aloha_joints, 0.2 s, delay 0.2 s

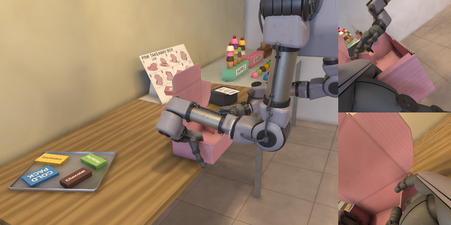R joints -21 11 104 88 -49 0, 353 -100 850, 0 98 -22, 100 -2 -9, 16, tips 24 44 94, 26 110 121, 5 41 64, -11 38 58, -27 36 54. L joints -1 -3 101 43 -101 -83, 350 117 798, -6 -14 -99, 3 99 -14, 53, tips 73 6 110, 22 -62 125, 5 -62 124, -12 -61 122, -31 -61 109. Torso joints 518. Base. Camera -138 1013 1387, 52 -77 -37, -84 -53 -6
[-0.023, -0.060, 1.765, 0.744, -1.763, -1.448, 0.55, 0.073, 0.006, 0.110, 0.022, -0.062, 0.125, 0.005, -0.062, 0.124, -0.012, -0.061, 0.122, -0.031, -0.061, 0.109, -0.359, 0.186, 1.820, 1.539, -0.857, -0.007, 0.17, 0.024, 0.044, 0.094, 0.026, 0.110, 0.121, 0.005, 0.041, 0.064, -0.011, 0.038, 0.058, -0.027, 0.036, 0.054, 0.518, 0.000, 0.000, 0.000]

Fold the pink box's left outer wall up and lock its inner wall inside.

[-0.015, -0.062, 1.734, 0.811, -1.754, -1.466, 0.55, 0.073, 0.006, 0.110, 0.022, -0.062, 0.125, 0.005, -0.062, 0.124, -0.012, -0.061, 0.122, -0.031, -0.061, 0.109, -0.359, 0.185, 1.813, 1.526, -0.864, 0.017, 0.17, 0.024, 0.044, 0.094, 0.027, 0.110, 0.121, 0.005, 0.041, 0.063, -0.011, 0.038, 0.058, -0.027, 0.036, 0.054, 0.517, 0.000, 0.000, 0.000]
